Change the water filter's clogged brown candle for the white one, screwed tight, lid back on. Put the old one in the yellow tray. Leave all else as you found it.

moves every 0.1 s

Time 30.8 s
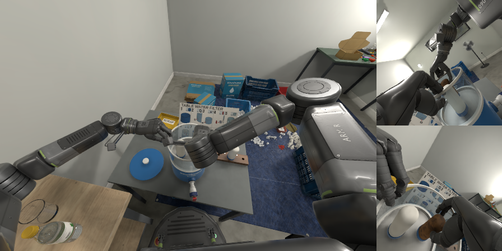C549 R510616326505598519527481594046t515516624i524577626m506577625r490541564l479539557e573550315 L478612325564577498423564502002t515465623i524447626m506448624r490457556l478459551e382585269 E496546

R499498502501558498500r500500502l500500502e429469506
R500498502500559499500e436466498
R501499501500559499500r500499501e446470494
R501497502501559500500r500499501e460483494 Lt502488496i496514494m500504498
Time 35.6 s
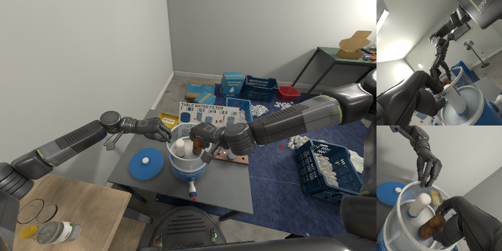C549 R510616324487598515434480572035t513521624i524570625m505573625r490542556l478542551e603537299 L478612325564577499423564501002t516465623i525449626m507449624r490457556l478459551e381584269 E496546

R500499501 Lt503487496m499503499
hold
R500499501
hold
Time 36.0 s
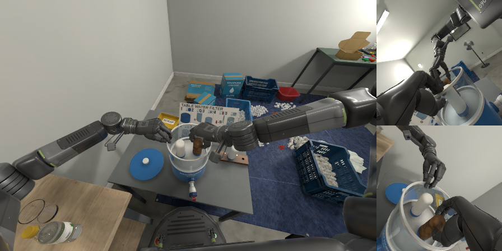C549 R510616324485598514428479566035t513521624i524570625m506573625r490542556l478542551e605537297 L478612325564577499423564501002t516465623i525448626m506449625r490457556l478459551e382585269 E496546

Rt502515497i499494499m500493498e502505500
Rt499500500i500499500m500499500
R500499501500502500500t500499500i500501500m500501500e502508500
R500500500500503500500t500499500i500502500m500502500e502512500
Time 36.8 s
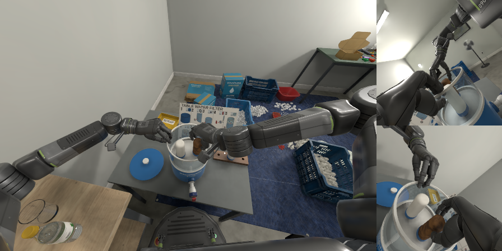C549 R510616325488598517443480580043t513517624i524574625m506576626r490542556l478542551e605547300 L478612325564577499423564501002t516465623i525448626m506449625r490457556l478459551e382585269 E496546

R498500499500545500500t501498500i500502500r500500501l500500501e447513534
R498499500501552500500t501500500r500500503l500499504e430511537
R498499500501556499500t502501500r500499504l501497504e416499534
R497499500500558499500i500501500r500498507l501498505e413484526
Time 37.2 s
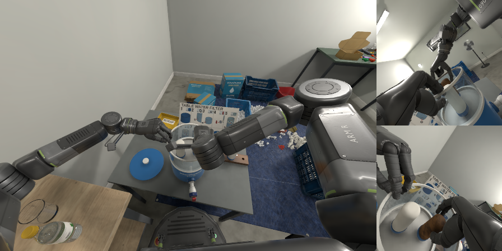C549 R510616325502598520514480597046t514515624i524576625m506577626r490542559l479539554e581551312 L478612325564577498423564501002t516465623i525448626m506449625r490457556l478459551e382585269 E496546

R498498501500558499500t501501500m501500500r500500504l500500503e418472515
R499498502501559499500r500500504l500500503e425468505
R501498501501558498500r500500502l500500503e437468498
R501498501500558499500l500500502e445471493
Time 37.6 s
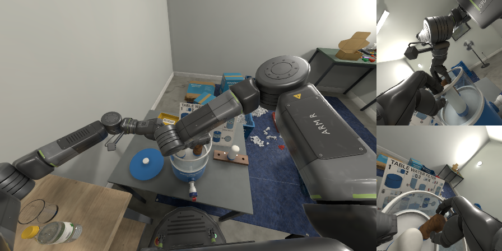C549 R510616325517598512578479559045t514516624i524576625m507577626r490541564l478539558e553541316 L478612325564577499423564501002t516465623i525448626m506449625r490457556l478459551e382585269 E496546

R501498502500559500500r500500502e462485494
R501498502501559500500r500499501l501500501 Lt502487496i495513495m500504498
R502498502500558500500r500499501
R503499501499557500500
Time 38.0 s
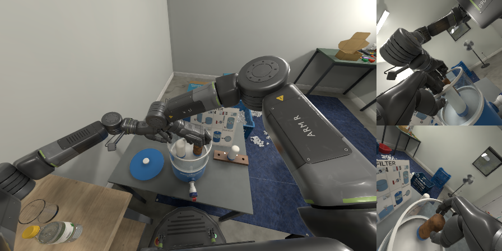C549 R510616326521598497597479485045t514516624i524576625m507577626r490540566l479539560e543540315 L478613325564576498424564501002t515465623i523447626m506449625r490457556l478459551e382585269 E496546

R503499501500557501500e504515503
R503500500500557500500
R503499500500557500500
R504500499500557501500 Li497513495
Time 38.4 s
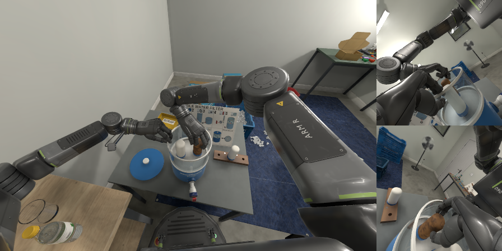C549 R511616325513598484558479421045t514516624i524576625m507577626r490540566l479539560e547546316 L478612325564576498424564501002t515465623i523447626m506449625r490457556l478459551e382585269 E496546

R504499499500557501500
R504499499500557501500e548503500
R503499499500553500500
R503499498500545500500
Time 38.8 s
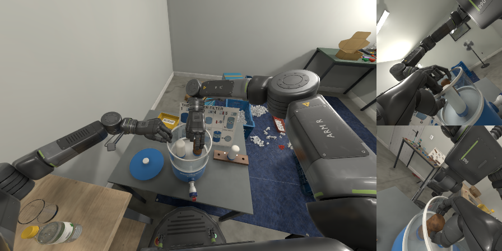C549 R511616325499598480489480403045t514516624i524576625m507577626r490540566l479539560e564548316 L478612325564576498424564501002t515465623i522447626m506449625r490457556l478459551e382584269 E496546

R502498498500531501500
R501498498500515501500
hold
hold
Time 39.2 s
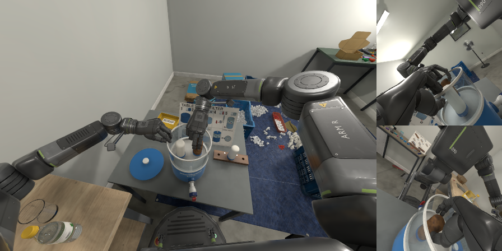C549 R511615325494598480470479407045t514516624i524576625m507577626r490540566l479539560e573548314 L478612325564576498424564501002t515465623i522447626m506449625r490457556l478459551e382585269 E496546

hold
Rt501503500i500498500m500497500
R502499499500499500500t501505500i500495500m500494500
R502499500500498500500
R501499500500495500500t500499500i500495500m500494500
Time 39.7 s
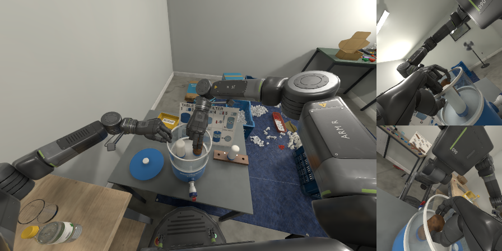C549 R511615325494598480471479406039t515518624i524572625m507573626r490540566l479539560e573548314 L478612325564576498424564501002t515465623i522447626m506449625r490457556l478459551e382585269 E496546

R500500499500488500500t500499500i500495500m500499499
R500500500500479500500t500506500i500498500m500497499
R500500500501468500500t501518497i499494499m500493498r500501498l500500498 Lt502487496i499512495
R500499500501460500500t502527493i498490497m499488496r500500497
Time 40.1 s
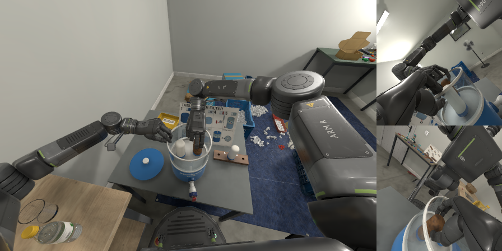C549 R511615325499598479496479402037t515519625i524571626m507572626r490540565l479539559e565549316 L478612325564576498424564501002t515465623i523447626m506449625r490457556l478459551e382585269 E496546

R499499500500451500500t501522494i499490497m499489496l501500497
R499499500500446499500t501520495m500489496r500500497
R498499499500443499500r500500497l501500497 Li496512495
R499499499500442500500t500522495i498489498m500487496e467483496
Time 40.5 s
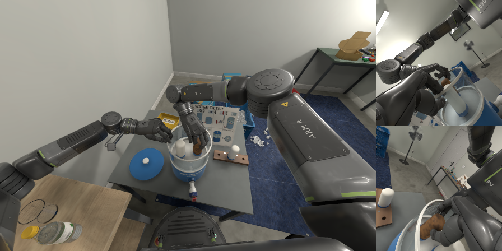C549 R511616325513598484560479423036t516521624i524571625m506572625r490540562l480539556e549548316 L478612325564576498424564501002t515465623i525448626m506449625r490457556l478459551e382584269 E496546

R499499499500442500500t500520495i498490498m500488496r500500497l500500498
R499499498500443500500t500522495i498489498m500487496l500500498e488482496
R499499498500443500500t501525493i499488497m500486495r500501497l500500498
R499499498500443500500t501523494m500487496l500501498
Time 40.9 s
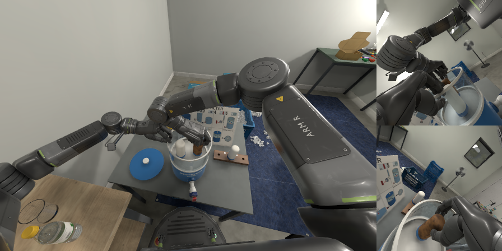C549 R511616326520598497597479489035t515521624i524571625m506572625r491540559l479539553e543540315 L478612325564577498423564501002t515465623i524448626m506449625r490457556l478459551e382585269 E496546

R500499498501443500500t501525493m500486495
R500499498501442500500t502526493i498487497m500485495r499501499l500501499
R500499498500443500500r499501499l500501499
R500499498500443500500
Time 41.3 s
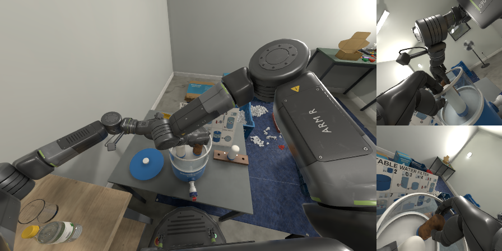C549 R510615326516598513577479560035t514521624i524570625m507572625r490541557l479541552e547531313 L478612325564577499423564501002t515465623i524448626m506449625r490457556l478459551e382585269 E496546

R501499497500442500500e540487498
R501499497500443500500m499485495r500501499l500501499e556500499
R502499498500443500500t502523494i499489497m499487496
R502499498500443501500t502525493i499488497m499486495r500502499e575499486
